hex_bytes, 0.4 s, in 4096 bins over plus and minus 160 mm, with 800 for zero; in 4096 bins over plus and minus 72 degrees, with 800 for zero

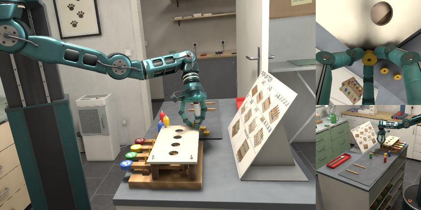R 107 356 930, 0 100 0, -11 0 99, 21, tips 0 -17 150, 17 10 152, -18 10 151. Base. Camera 466, -3 28 96, 100 10 0

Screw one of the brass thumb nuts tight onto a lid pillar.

7F88048098017F95F8C798007A781886483681B7AE834817800800800
